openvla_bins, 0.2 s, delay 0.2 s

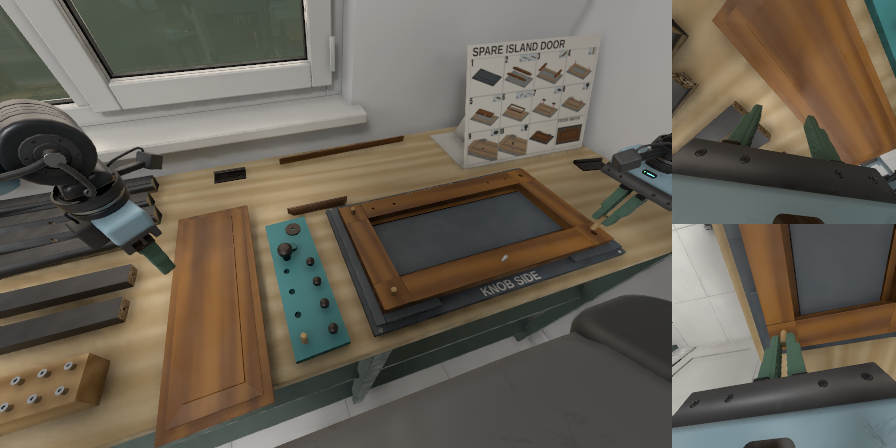R 520 -15 487, 0 66 75, -33 -70 63, 9. L -303 52 419, 0 66 75, 83 42 -37, 60. Base. Head -17 49. Camera 441, 0 -66 -75

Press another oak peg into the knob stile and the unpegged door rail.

129 128 128 128 128 129 0 128 128 128 128 128 128 138 128 128 128 128 128
